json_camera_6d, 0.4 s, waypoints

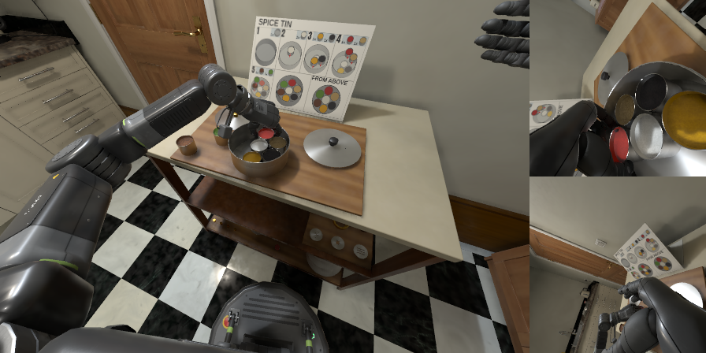R 323 -185 194, -99 -10 -5, 2 -60 80, 96, tips 15 -12 123, 21 106 124, 4 106 125, -13 107 122, -28 104 102. L 5 -137 570, 3 25 97, -100 -2 4, 31, tips 15 -15 124, 15 -77 125, 6 -45 63, -10 -42 56, -22 -42 50. Camera 428, -2 -61 -80
{"right": {"position": [0.323, -0.185, 0.194], "rotation": [0.106, -0.795, -0.597, 0.021, -0.599, 0.801], "gripper": 0.096, "thumb": [0.015, -0.012, 0.123], "index": [0.021, 0.106, 0.124], "middle": [0.004, 0.106, 0.125], "ring": [-0.013, 0.107, 0.122], "little": [-0.028, 0.104, 0.102]}, "left": {"position": [0.005, -0.137, 0.570], "rotation": [-0.027, 0.967, -0.252, -0.999, -0.019, 0.035], "gripper": 0.031, "thumb": [0.015, -0.015, 0.124], "index": [0.015, -0.077, 0.125], "middle": [0.006, -0.045, 0.063], "ring": [-0.010, -0.042, 0.056], "little": [-0.022, -0.042, 0.050]}}

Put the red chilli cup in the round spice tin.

{"right": {"position": [0.323, -0.185, 0.194], "rotation": [0.105, -0.795, -0.598, 0.021, -0.599, 0.800], "gripper": 0.096, "thumb": [0.015, -0.012, 0.123], "index": [0.021, 0.106, 0.124], "middle": [0.004, 0.106, 0.125], "ring": [-0.013, 0.107, 0.122], "little": [-0.028, 0.104, 0.102]}, "left": {"position": [0.005, -0.137, 0.571], "rotation": [-0.027, 0.967, -0.251, -0.999, -0.019, 0.035], "gripper": 0.039, "thumb": [0.015, -0.010, 0.124], "index": [0.015, -0.082, 0.125], "middle": [0.006, -0.044, 0.063], "ring": [-0.010, -0.043, 0.056], "little": [-0.022, -0.042, 0.050]}}
